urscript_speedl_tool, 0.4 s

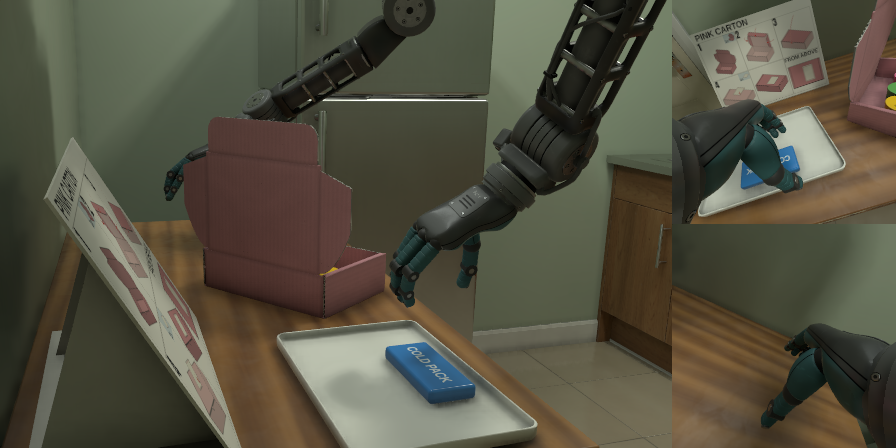R -266 269 1361, -13 97 -22, -96 -18 -20, 96, tips 15 -12 123, 21 106 124, 4 106 125, -13 107 122. L 124 261 819, -11 95 29, 93 0 38, 74, tips 15 -2 124, 21 -91 126, 4 -92 125, -12 -92 121. Base. Camera 365, 0 23 97, 100 -2 0

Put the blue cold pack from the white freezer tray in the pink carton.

speedl(in_tool([0.000, 0.000, 0.000, 0.00, 0.00, 0.00]), a=5) # right
rq_move(0) # right
set_thumb([0.000, 0.000, 0.000]) # right
set_index([0.000, 0.000, 0.000]) # right
set_middle([0.000, 0.000, 0.000]) # right
set_ring([0.000, 0.000, 0.000]) # right
speedl(in_tool([-0.167, -0.061, -0.006, -0.03, -0.03, 0.10]), a=5) # left
rq_move(57) # left
set_thumb([0.000, 0.000, 0.000]) # left
set_index([0.000, 0.000, 0.000]) # left
set_middle([0.000, 0.000, 0.000]) # left
set_ring([0.000, 0.000, 0.000]) # left
set_base([0.000, 0.000, 0.000])
